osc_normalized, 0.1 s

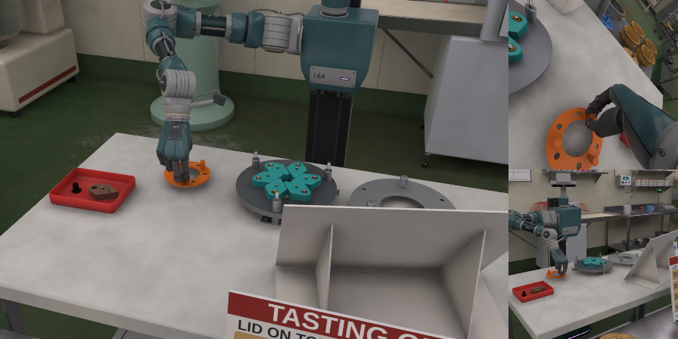R 532 -278 45, -16 -3 -99, 96 22 -16, 5, tips 15 36 124, 24 55 126, 7 56 125, -10 42 57, -22 42 51. Base. Camera 1509 176 718, -82 -23 -52, -28 96 2

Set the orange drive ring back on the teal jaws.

[-0.004, 0.026, 0.074, 0.000, 0.000, 0.000, 1.00, 0.000, 0.000, 0.000, 0.000, 0.000, 0.000, 0.000, 0.000, 0.000, 0.000, 0.000, 0.000, 0.000, 0.000, 0.000, 0.000, 0.000, 0.000]
